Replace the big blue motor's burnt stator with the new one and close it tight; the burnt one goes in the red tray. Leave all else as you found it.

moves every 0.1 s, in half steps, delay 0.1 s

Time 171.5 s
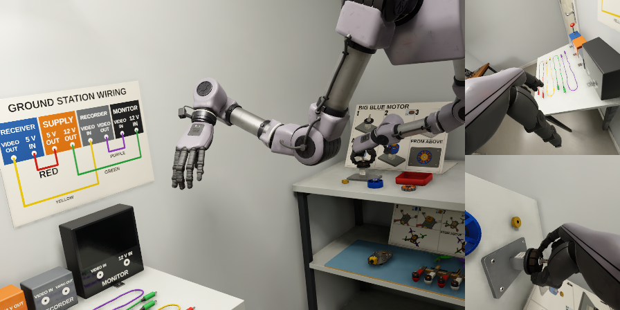C511 R622608696514578561405492531028t514516624i523573625m505544570r489540563l473538556e681550595 L470563527491600503538500592096t515512623i526395624m505394625r484394622l460398603e548548510

R500472500m500500497r500500497l500500498
R501446499500504500500m500500497r500501497l500500498
R503422497500510500500
R511406491500520500500m500500497r500501498l500501498
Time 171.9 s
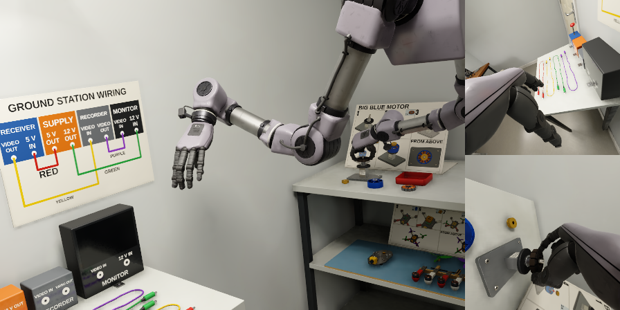C511 R623601696515578561406492533027t514516624i523573626m505544566r488541559l473538554e686548596 L470563527491600503538500592096t515512623i526395624m505394625r484394622l460398603e548548510

R527408481500530500500
R545422465500536500500m500501497r500501498
R560444455500538500500
R571464446500538500500t504519497r500501499l500501499
